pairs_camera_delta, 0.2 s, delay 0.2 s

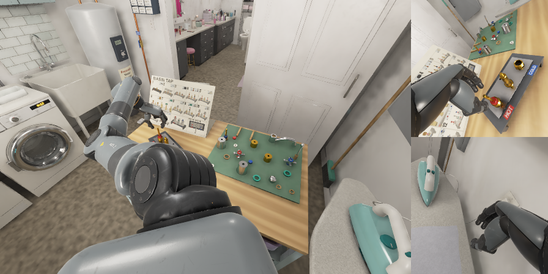R 519 464 147, 0 74 67, 92 -27 30, 34, tips 17 21 123, 26 72 125, 6 72 125, -15 72 121. L -249 -59 842, 0 72 70, -96 18 -19, 32, tips 17 -22 124, 26 -71 125, 6 -71 124, -13 -40 66. Base. Head 77 43. Camera 1550, 0 -74 -68

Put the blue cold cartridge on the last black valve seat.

R: position x=+0 y=+0 z=+0 grip=+1 thumb thumb_x=+0 thumb_y=+0 thumb_z=+0 index index_x=+0 index_y=+0 index_z=+0 middle middle_x=+0 middle_y=+0 middle_z=+0 ring ring_x=+0 ring_y=+0 ring_z=+0 | L: position x=+67 y=-36 z=-22 rotation rx=-0.2 ry=+1.2 rz=+0.8 grip=-1 thumb thumb_x=+0 thumb_y=+0 thumb_z=+0 index index_x=+0 index_y=+0 index_z=+0 middle middle_x=+0 middle_y=+0 middle_z=+0 ring ring_x=+0 ring_y=+0 ring_z=+0
